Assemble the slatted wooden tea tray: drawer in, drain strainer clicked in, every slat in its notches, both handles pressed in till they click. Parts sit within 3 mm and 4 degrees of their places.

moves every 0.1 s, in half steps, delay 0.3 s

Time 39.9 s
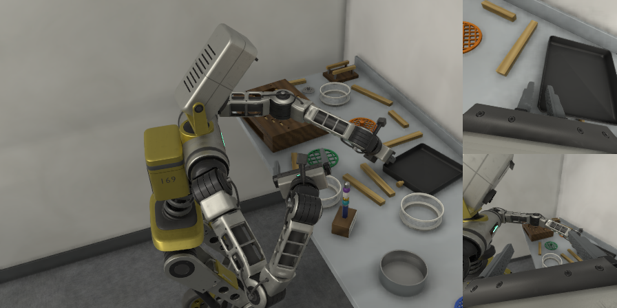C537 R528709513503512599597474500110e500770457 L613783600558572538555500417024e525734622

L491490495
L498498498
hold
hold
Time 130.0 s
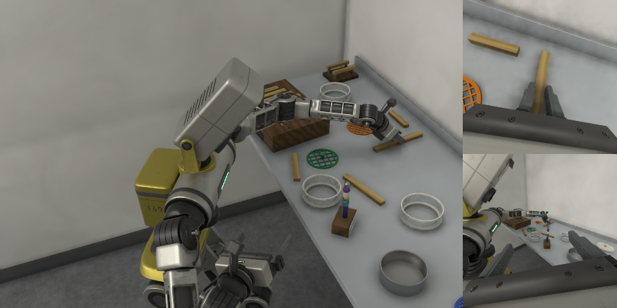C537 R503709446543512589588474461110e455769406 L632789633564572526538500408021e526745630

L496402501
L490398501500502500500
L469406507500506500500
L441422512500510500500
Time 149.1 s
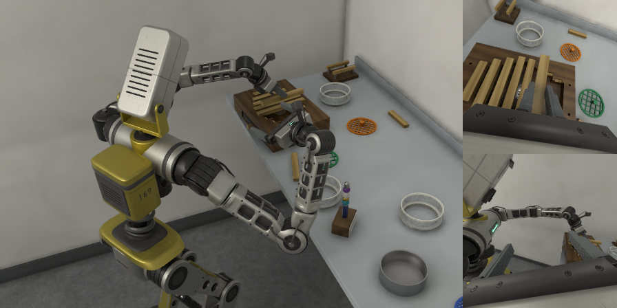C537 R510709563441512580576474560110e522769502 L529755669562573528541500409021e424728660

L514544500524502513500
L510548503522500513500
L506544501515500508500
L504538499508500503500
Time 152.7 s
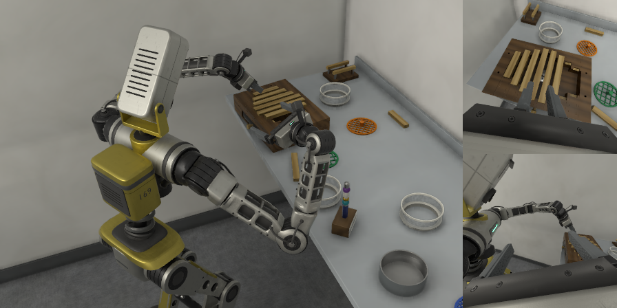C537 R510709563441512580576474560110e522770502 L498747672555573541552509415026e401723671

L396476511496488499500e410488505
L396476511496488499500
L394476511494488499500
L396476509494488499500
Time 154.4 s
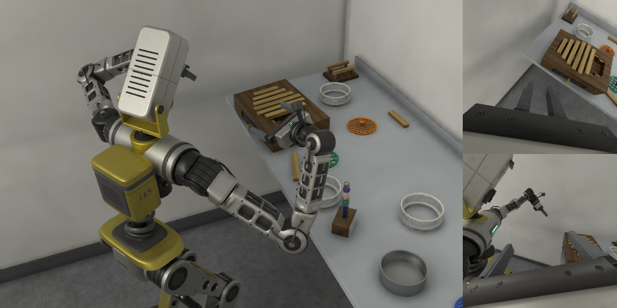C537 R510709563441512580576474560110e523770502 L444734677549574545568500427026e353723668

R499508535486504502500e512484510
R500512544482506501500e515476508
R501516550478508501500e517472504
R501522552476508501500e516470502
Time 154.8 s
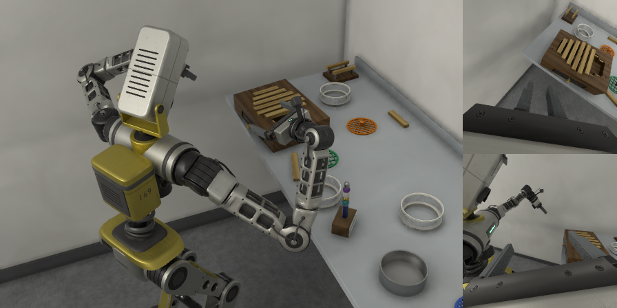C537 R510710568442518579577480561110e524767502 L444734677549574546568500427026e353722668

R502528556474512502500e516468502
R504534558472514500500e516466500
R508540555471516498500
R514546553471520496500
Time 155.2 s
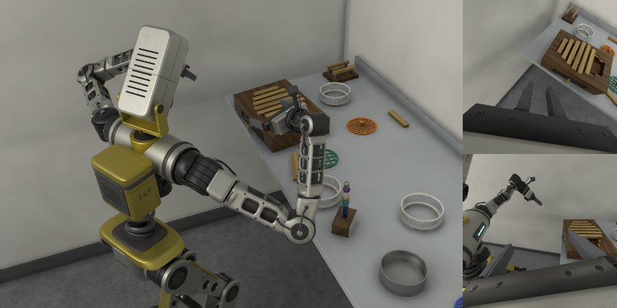C537 R510716581448534578582492557110e528760503 L444734677549574546568500427026e353722668

R519552548471524496500e511460492
R522556541471524496500e510458488
R527558535473526496500e508458487
R532560528475528493500e504460485
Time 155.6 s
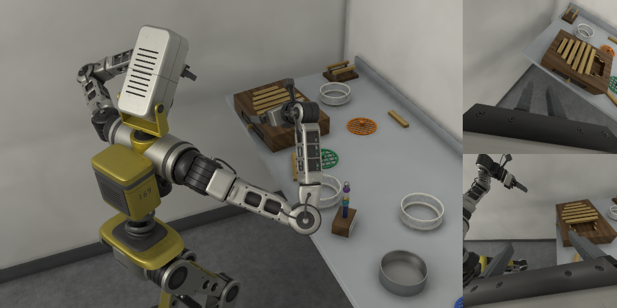C537 R512724591459550576588501547110e531752503 L444734677549574546568500427026e353722668

R537560519477528493500e501462482
R538558511479526495500e500466484
R539556505479526495500e500472484
R540552498483524494500e497472482
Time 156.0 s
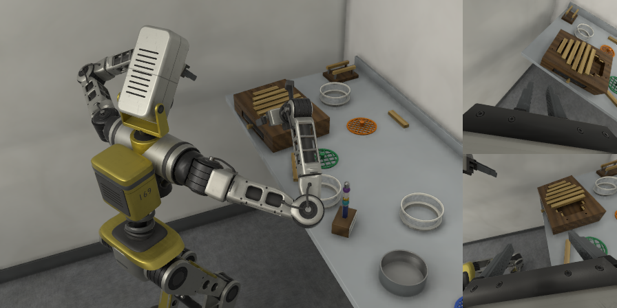C537 R519737597475565572596504529110e532744500 L444734677549574546568500427026e353722668

R537548493485522494500e495478482
R535542491487520494500e496482486
R531536490489518495500e496484486
R525530490492516497500e496488488
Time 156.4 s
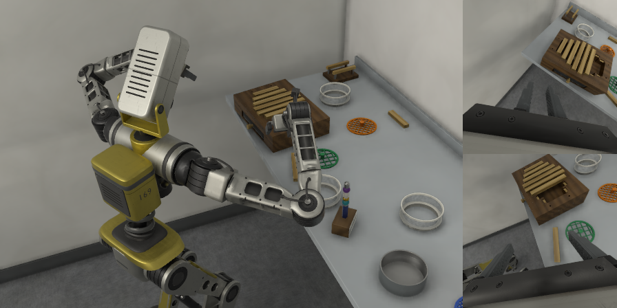C537 R528749597492576565600503509110e532738496 L444734677549574545568500427026e353723668

R521522491493512497500e497490490
R513516492495508497500
R507510495 L500502500
hold
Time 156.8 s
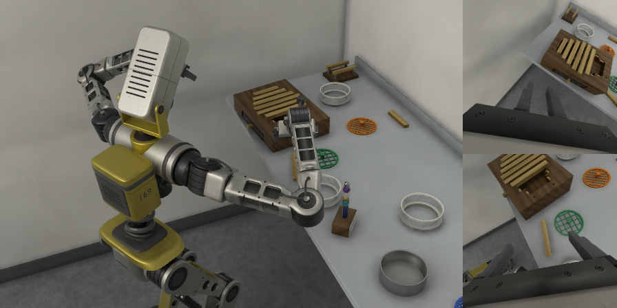C537 R533755595500579561600501499110e531735494 L444734677549574545568500427026e353722668

R502502500
hold
hold
R500512502500502500488
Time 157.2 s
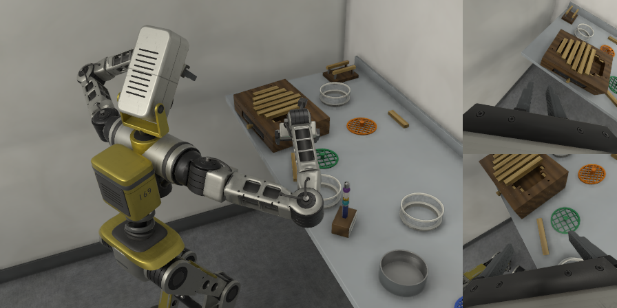C537 R534756595502580560600500497110e531735493 L444734677549574545568500427026e353722668

R499530506500502500462
R499548508
R499562510500500500473
R497566510
R497564510500500500489
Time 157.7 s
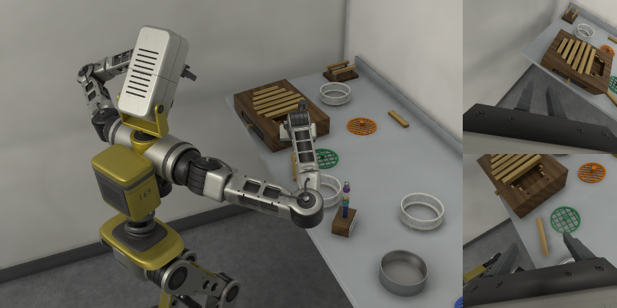C537 R534761596502580560600500497072e530736493 L444734677549574545568500427026e353722668

R499550508
R499534506
R498516502
hold
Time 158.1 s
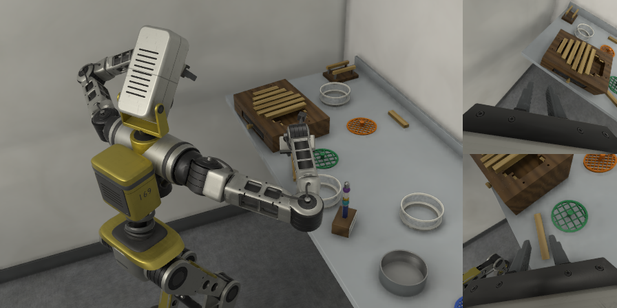C537 R533775598502580560600500496036e530739493 L444734677549574545568500427026e353722668

R500500500
hold
R500502502
R501508508
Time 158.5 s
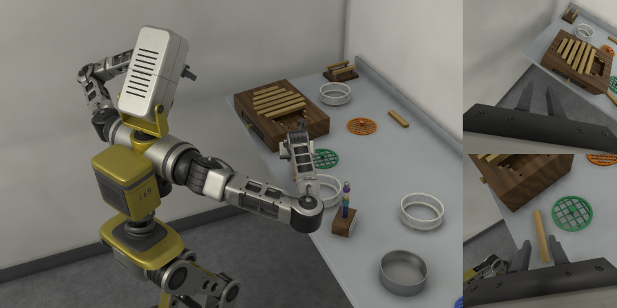C537 R533777598502580560600500496036e530740493 L444734677549574545568500427026e353722668

R500518516
R502530526
R503536532
R500536530
R501534522
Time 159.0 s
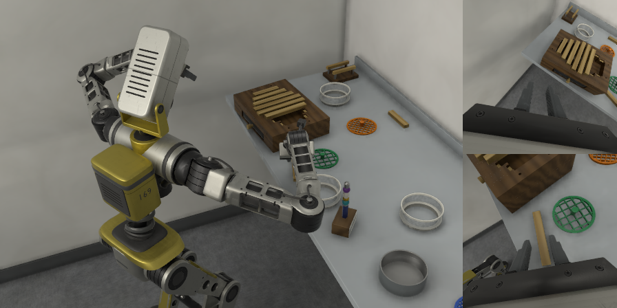C537 R533781602502580560600500496036e531743497 L444734677549574545568500427026e353722668

R500530516
R500524512
R501514506
R500506502
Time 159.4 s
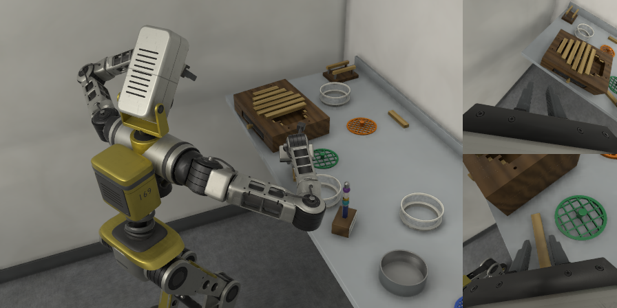C537 R534788607502580560600500497036e532747502 L444734677549574545568500427026e353722668

R500502500
hold
R500500500500500500463
hold
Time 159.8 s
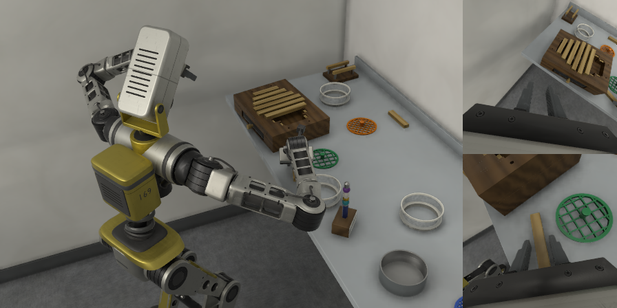C537 R534790608502580560600500496036e532748503 L444734677549574545568500427026e353722668

hold
hold
hold
hold
R500482500
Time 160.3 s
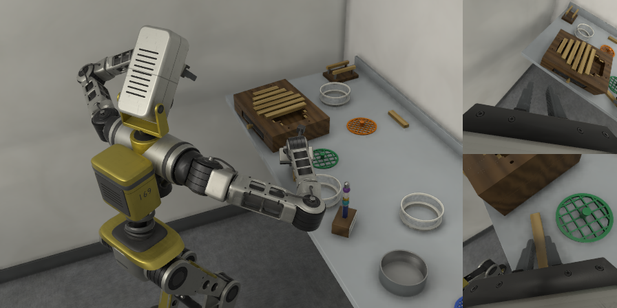C537 R534790608502580560600500496021e532748503 L444734677549574545568500427026e353722668

R500462500
R500438500e507476503
R500420500
R500406502500502500500
R499402508500504500500
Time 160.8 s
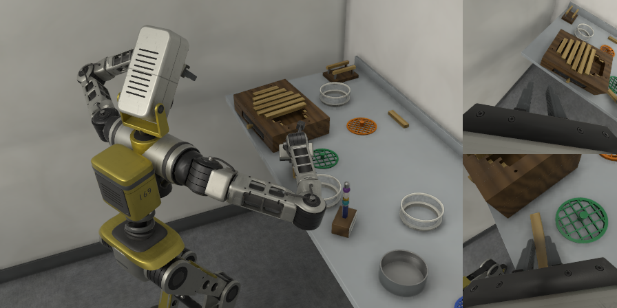C537 R534783608502580560600500496021e533746503 L444734677549574545568500427026e353722668

R500410526500514500500
R500428544500524500500
R502452556500532500500
R503474562500536500500
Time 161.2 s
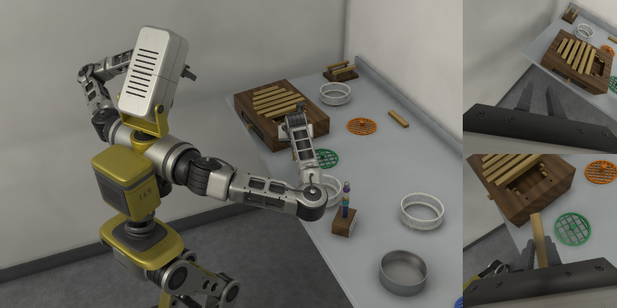C537 R534763610505580560600500492021e535741508 L444734677549574546568500427026e353722668

R503490564500536498500
R501498563500536498500
R501500563500536500500
R501500563502538500500
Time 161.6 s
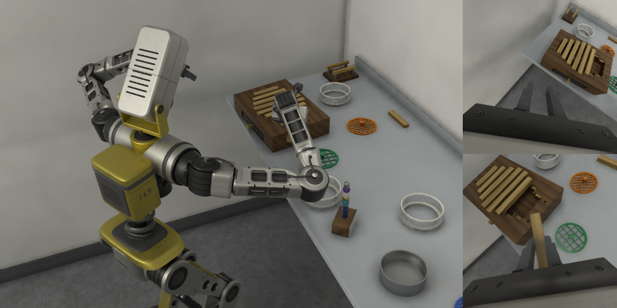C537 R534756624522580556593499464021e538740527 L444734677549574546568500427026e353722668

R501500563502538500500
R499500561500536500500
R499500561500536500500
R499500561500536498500
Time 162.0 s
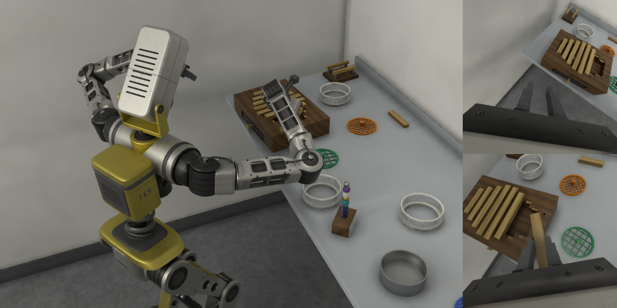C537 R534756636534580549582500443021e535739545 L444734677549574546568500427026e353722668

R501500561502536498500
R500502559502536500500
R500510557505536503500
R502520554509532507500
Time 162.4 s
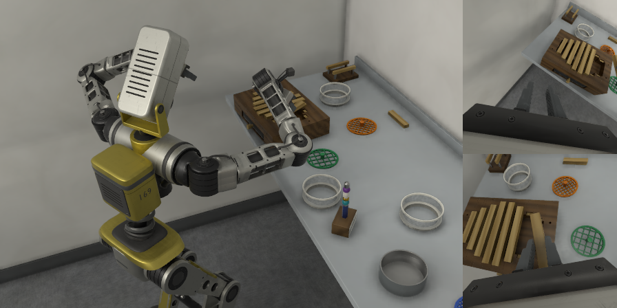C537 R534756649547580538564499423021e528736563 L444734677549574546568500427026e353722668

R506538544516524510500
R508550529520516511500
R508548513520508511500
R508538503518502510500
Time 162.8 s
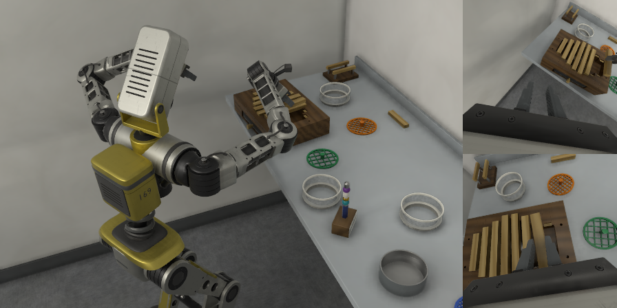C537 R534762661550580532543509410021e519736575 L444734677549574545568500427026e353722668

R504522499
R502506500504500501500
hold
R500500500
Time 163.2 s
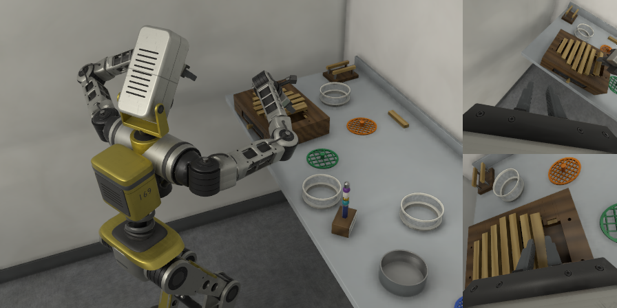C537 R536769662547579539540520411021e521742571 L444734677549574545568500427026e353722668

hold
R498500500
R498502502
R498506502
R500512500
R502510502
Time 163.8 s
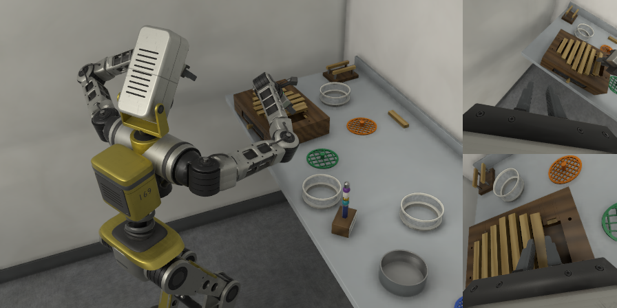C537 R536769662547579539540521411021e521742571 L444734677549574545568500427026e353722668

R505504503
R504500501502500500500
R502502500502500498500
R502504498501500496500
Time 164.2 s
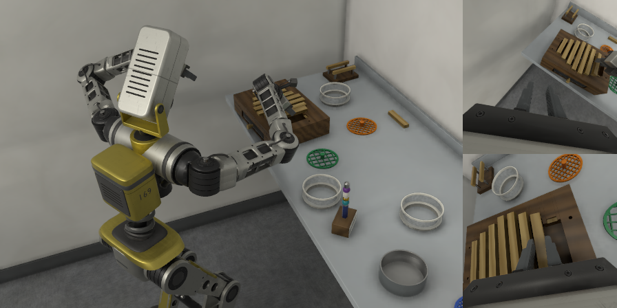C537 R536771663547579539540521411021e521743572 L444734677549574545568500427026e353722668

R501504496499500496500
R502504498493500495500
R500504500489502495500
R500504500492500497500
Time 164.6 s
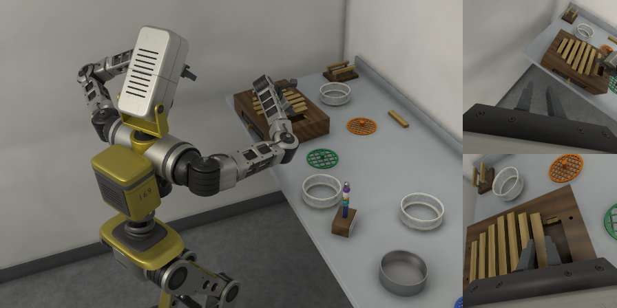C537 R536771662548578540540521411021e521744571 L444734677549574545568500427026e353722668

R500502498496500499500
hold
hold
R502500498500500500510
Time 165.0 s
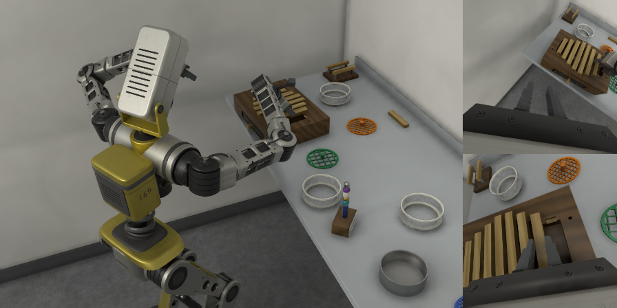C537 R536772662550579536541515410021e520743573 L444734677549574545568500427026e353722668

R502500498500500500505
hold
hold
R500492500
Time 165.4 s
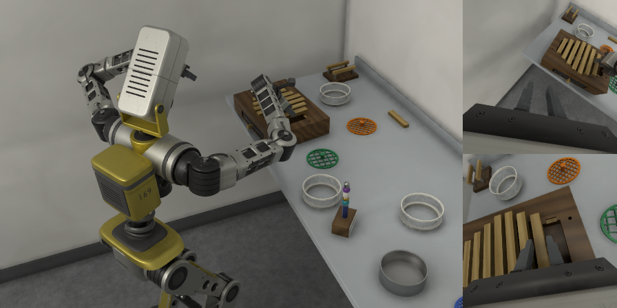C537 R536772662550579536541515410026e520743573 L444734677549574545568500427026e353722668

R500474500
R500450500
R501428496
R515426478498498498496
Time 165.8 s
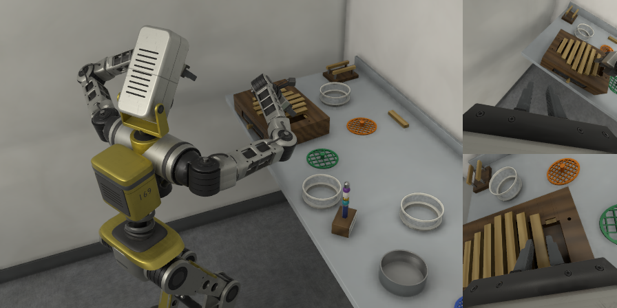C537 R536769662550579535541515410026e520742573 L444734677549574545568500427026e353722668

R535444447497496496500
R551464420497492494496
R558476409495490495500
R560480409495492495495
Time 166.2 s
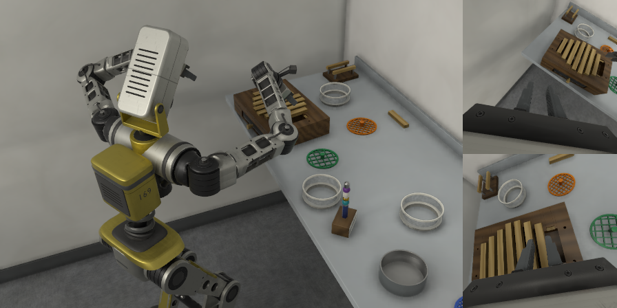C537 R539756657551578535542513410022e523735570 L444734677549574545568500427026e353722668

R560482409495492495500 L500500500500498500500
R559482407495490495496
R559480407495490495500
R557480407495492495500
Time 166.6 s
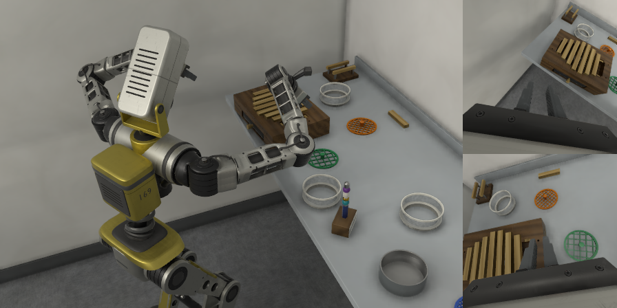C537 R554750635552577537549508413008e533735551 L444734677549574546568500427026e353722668

R558480409497492494500
R560482409497492494492
R560480409497492496500
R560480409497490496500
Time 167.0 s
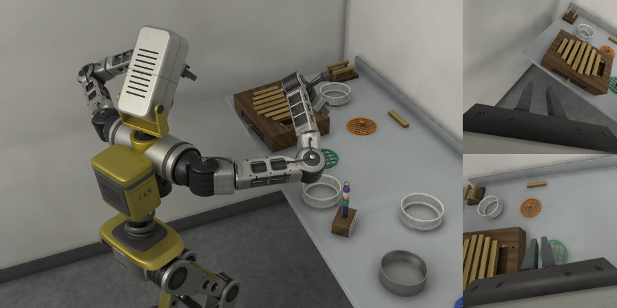C537 R565746618553576538555504416008e538735531 L444734677549574546568500427026e353722668

R560480409497490496500
R559480407499492496500
R557480407499492496500
R558480409501490496500
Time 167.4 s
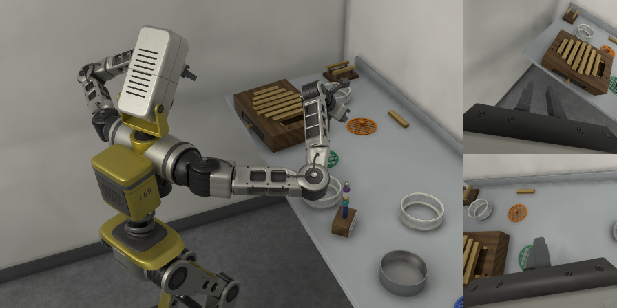C537 R579742596552575541561501421000e537734512 L444734677549574546568500427026e353722668

R558480409502490498500
R560480409502490498500
R558478409502490498500
R558478409502492498500
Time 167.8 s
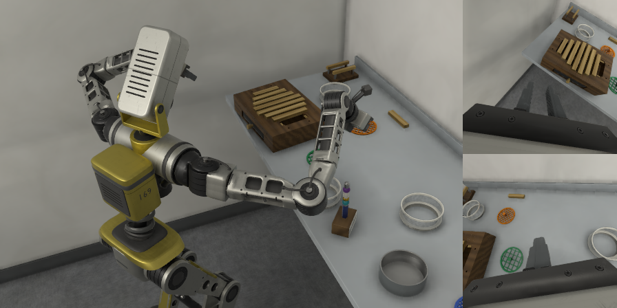C537 R590738579551573545566500425000e533732498 L444734677549574546568500427026e353722668

R558480409502492498500
R556480413502490498500
R551482420502490498500
R541486436500494498500
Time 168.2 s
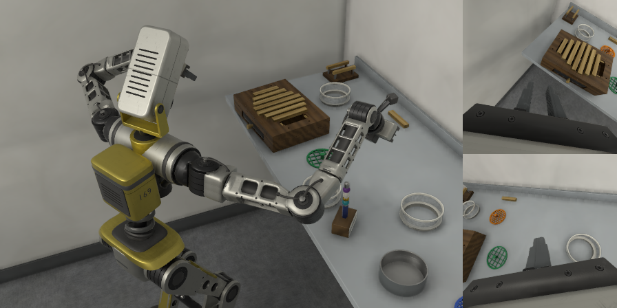C537 R604733557548572550572500430000e529730490 L444734677549574546568500427026e353722668

R530492453500496498500
R516494473
R506498487
hold
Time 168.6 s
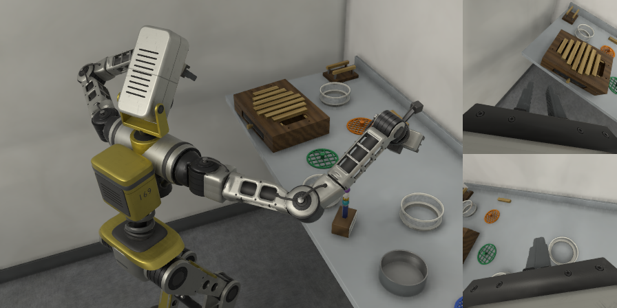C537 R612730545547571553575500434000e530729491 L444734677549574546568500427026e353722668

R500500500
hold
B503500503
B513500510
B528501521
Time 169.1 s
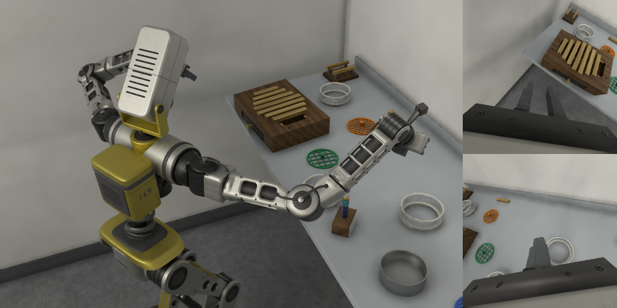C537 R613730543547571553575500434000e530729491 L444734677549574546568500427026e353722668

R503504508 B542501531
L501504506 B552502540
B559502544
R500500502 B561502546
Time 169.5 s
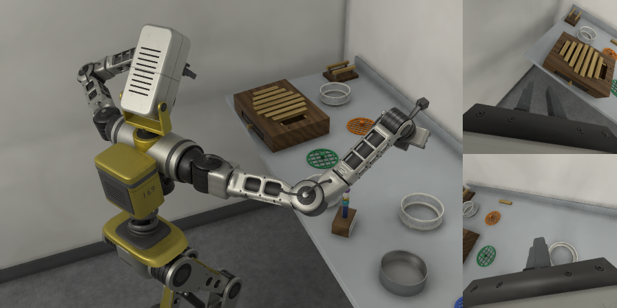C537 R618730557545571555577500437000e540729506 L444734683547574548571500430026e354722673

B559502545
B553502541
B543502533
B530501523
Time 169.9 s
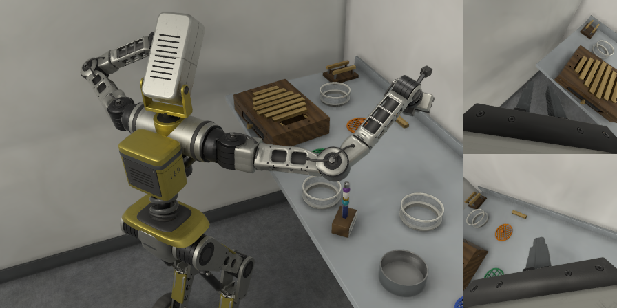C537 R631730604537571560585500448000e561729543 L442734706540574554580500440026e354722683

R499496494 B515501512
R499496492 B509500508
L499498496 B516500516
R500502502 B528501528
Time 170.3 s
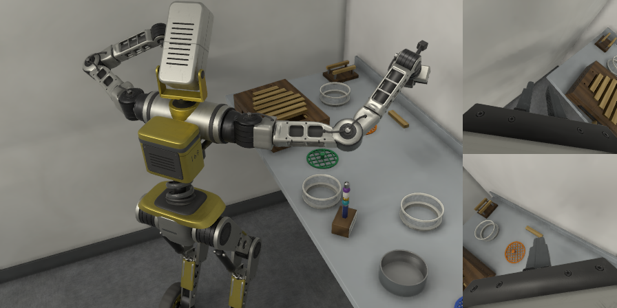C537 R636730637532571563589500455000e570729565 L439735722535574557585500447026e353722689

R502506512 B533501533
L499502504 B526500525
hold
R501496490 L501496494
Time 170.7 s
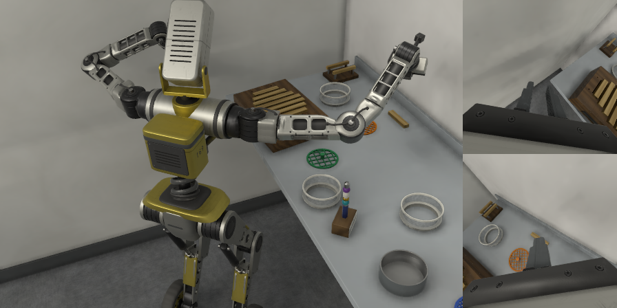C537 R637730659527571565592500462000e576729582 L434735730531574559589500453026e351722692

R501496492
hold
hold
hold
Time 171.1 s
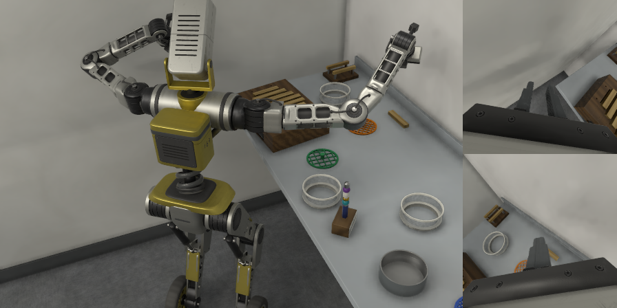C537 R637730664526571566593500463000e577729587 L433734732530574560589500455026e351722693

hold
hold
R500516500
R500534500
R502556500
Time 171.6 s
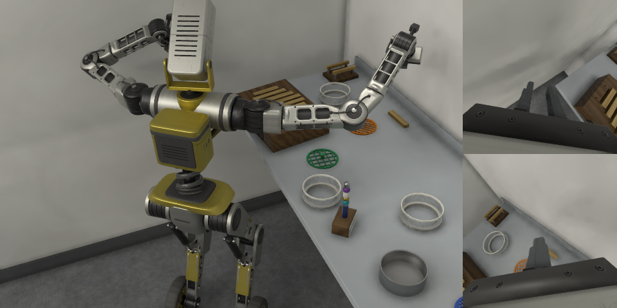C537 R637730665526571566593500463000e577729587 L433734732530574560589500455026e351722693

R502574502
R502590502
R500598502
R500602502
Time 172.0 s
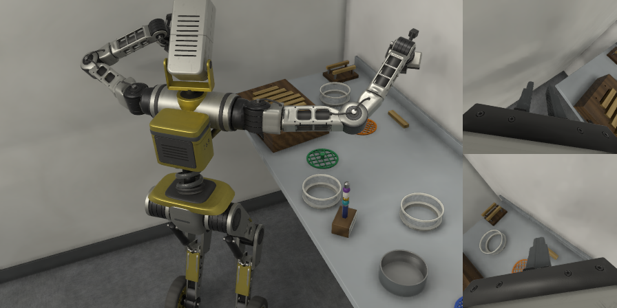C537 R637739665526571566593500463000e576731582 L433734732530574560589500455026e351722693

R500600502
R500590502
R502578502
R502560502
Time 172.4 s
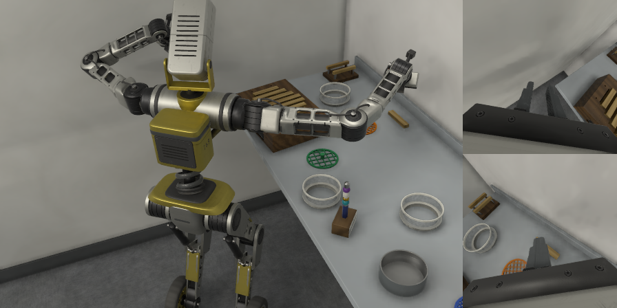C537 R637762665526571566593500463000e575731576 L433734732530574560589500455026e351722693

R500542502
R500520500
hold
hold
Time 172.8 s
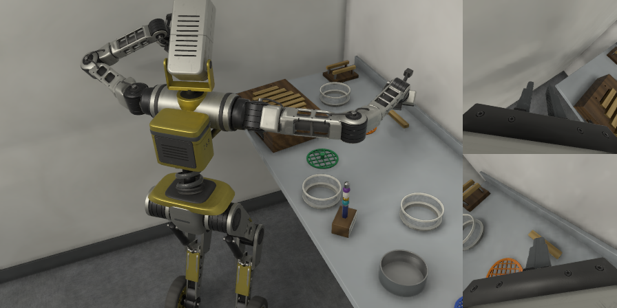C537 R638776666526571566593500463000e575733576 L433734732530574560589500455026e351722693

hold
R505514507
R508530515
R509544521
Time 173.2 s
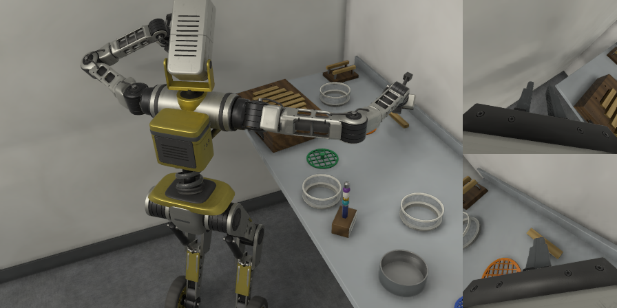C537 R638777666526571566593500463000e575733576 L433734732530574560589500455026e351722693

R511546519
R508540515
R505530509
R501520504
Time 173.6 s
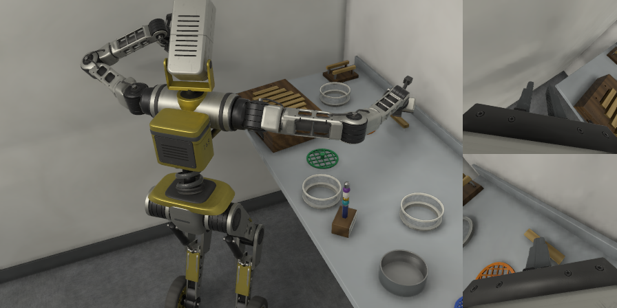C537 R640784669526571566593500463000e576737581 L433734732530574560589500455026e351722693

R496512499
R487506496
R479506493
R475506492498500500500
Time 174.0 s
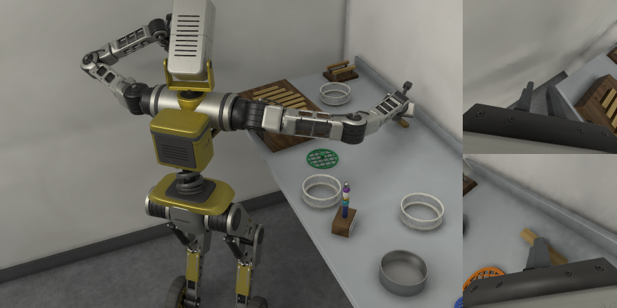C537 R640789671526570566593500463000e576739583 L433734732530574560589500455026e351722693

R472506490
R473506492
R473506492
R472506490
